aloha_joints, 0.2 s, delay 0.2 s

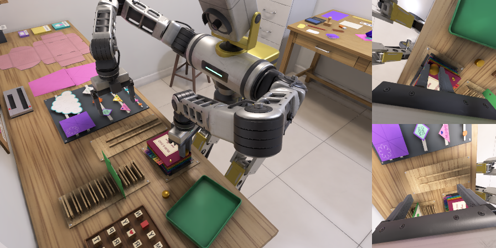R joints 133 48 -125 117 -65 78 -28, 377 -203 159, 0 0 -100, -100 7 1, 110. L joints 111 21 -112 130 -83 67 27, 274 48 61, 0 0 -100, 97 24 0, 23. Torso joints 356. Base. Camera 625 476 697, -47 -56 -68, -77 64 0
[1.944, 0.367, -1.956, 2.269, -1.445, 1.163, 0.479, 0.21, 2.324, 0.845, -2.181, 2.049, -1.140, 1.361, -0.495, 1.00, 0.356, 0.000, 0.000, 0.000]

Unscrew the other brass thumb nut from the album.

[1.998, 0.347, -2.000, 2.271, -1.419, 1.110, 1.442, 0.11, 2.325, 0.846, -2.180, 2.049, -1.140, 1.362, -0.497, 1.00, 0.356, 0.000, 0.000, 0.000]
